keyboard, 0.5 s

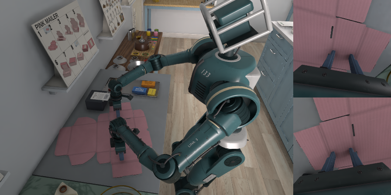R -174 854 918, 0 100 0, 17 0 -99, 44. L -124 855 619, 0 100 0, 16 0 -99, 44. Base. Camera 869, 0 62 78, 100 0 0

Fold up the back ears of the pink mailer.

R> d59 w5 e8 L> d19 r3 w1 e7
